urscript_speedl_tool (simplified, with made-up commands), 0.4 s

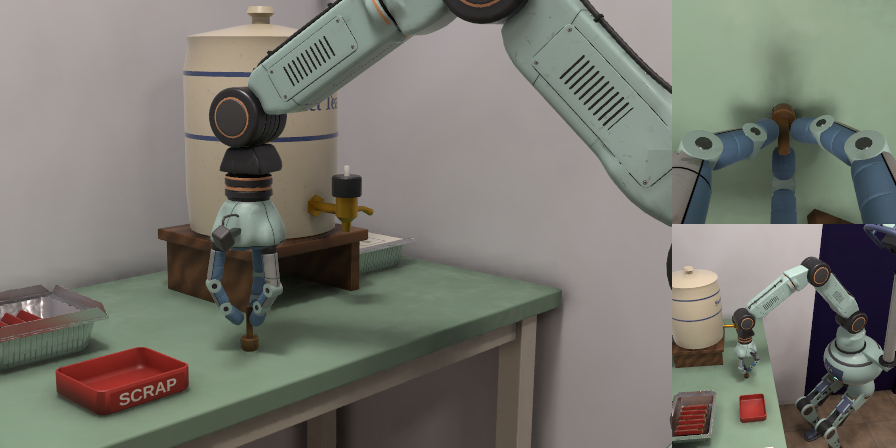R -110 332 1133, -1 100 0, -71 -1 70, 12, tips 0 -13 147, 13 7 147, -13 7 146. Base. Camera 1202, 0 19 98, 100 0 0

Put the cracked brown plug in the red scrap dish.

speedl(in_tool([0.000, 0.000, 0.000, 0.00, 0.00, 0.00]), a=5)
rq_move(255)
set_thumb([0.000, 0.017, -0.003])
set_index([-0.015, -0.009, -0.004])
set_middle([0.015, -0.009, -0.004])
set_base([0.000, 0.000, 0.000])
